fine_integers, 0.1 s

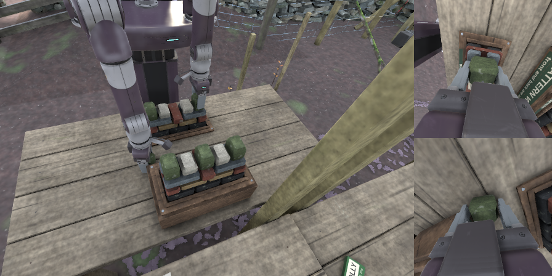R 452 -83 836, -1 0 -100, -98 21 1, 67. L 254 153 927, -1 0 -100, 99 13 0, 57. Base. Camera 877 -15 1513, -57 21 -79, 24 97 8
45234,-8283,83574,19726,-24398,-57,6701,25368,15257,92682,-20733,-23512,4,5711,0,0,0

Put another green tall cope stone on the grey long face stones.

45275,-8307,83282,19745,-24414,-29,6701,25256,15277,92491,-20737,-23523,-4,4668,0,-9,0
